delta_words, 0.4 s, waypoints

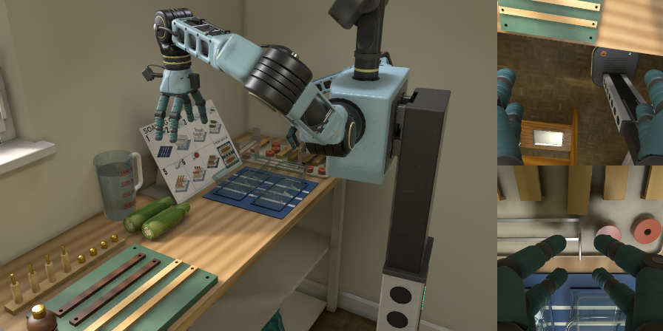R 197 720 1793, 0 100 0, 86 0 -50, 24, tips 19 -20 131, 19 20 131, -19 20 131, -19 -21 131. L -155 358 1021, 0 100 0, 42 0 91, 112, tips 19 66 131, 19 -66 131, -19 -66 131, -19 66 131. Base. Camera 824, -1 41 91, 100 2 0

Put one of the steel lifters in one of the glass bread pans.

R down 33 near 1 close 1t500500500i500500499m500501500r500500500 L right 0 B500500500
